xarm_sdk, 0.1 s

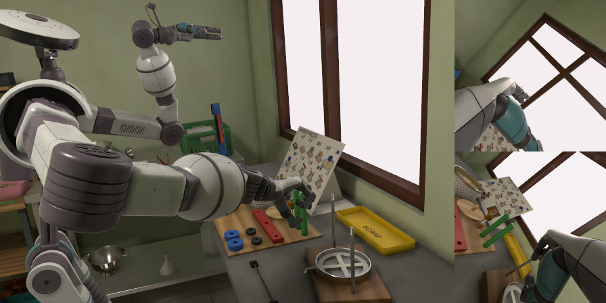R 642 -432 164, 49 -19 -85, 83 40 39, 21, tips 24 29 134, 25 87 136, 9 54 93. L 610 95 720, 71 -69 -17, -69 -72 3, 119, tips 21 14 152, 30 -130 154, 6 -130 154. Base. Camera 109 -1245 631, 35 90 -26, 92 -38 -11
right.set_servo_cartesian([641.8, -432.4, 164.1, 155.7, 20.4, 106.6])
right.set_gripper_position(147)
right.move_thumb(24.1, 29.5, 133.6)
right.move_index(25.0, 86.7, 135.7)
right.move_middle(8.6, 54.1, 92.6)
left.set_servo_cartesian([610.4, 94.8, 720.2, 171.0, -80.0, -34.9])
left.set_gripper_position(850)
left.move_thumb(21.4, 13.5, 151.9)
left.move_index(29.9, -129.6, 153.6)
left.move_middle(5.8, -130.1, 154.5)
base.move(0.0, 0.0, 0.0)

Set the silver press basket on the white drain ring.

right.set_servo_cartesian([643.0, -394.4, 169.1, 147.3, 23.5, 105.2])
right.set_gripper_position(148)
right.move_thumb(23.6, 29.1, 133.6)
right.move_index(24.9, 86.8, 135.7)
right.move_middle(8.6, 54.1, 92.7)
left.set_servo_cartesian([610.2, 94.7, 720.5, 171.1, -80.0, -35.0])
left.move_index(29.9, -129.5, 153.6)
left.move_middle(5.8, -130.0, 154.5)
base.move(0.0, -0.1, 0.0)
